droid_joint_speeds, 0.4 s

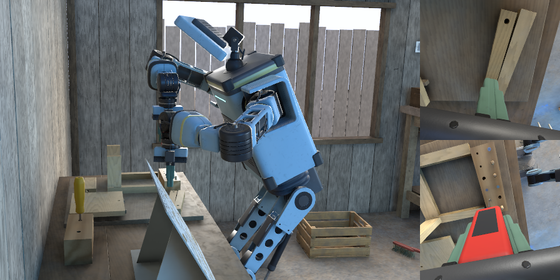R joints 137 1 -99 98 -70 79 5, 380 77 1009, 0 0 -100, -100 2 0, 42. L joints 94 60 -74 128 75 -100 -38, 398 281 897, 3 12 -99, -97 24 0, 0. Torso joints 417. Base. Camera 644 1940 1405, -22 -95 -21, -98 22 2

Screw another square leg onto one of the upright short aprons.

[0.00, 0.00, 0.00, 0.00, 0.00, 0.00, 0.00, 0.72, 0.00, 0.00, 0.00, 0.00, 0.00, 0.00, 0.00, 1.00, 0.000, 0.000, 0.000, 0.000]
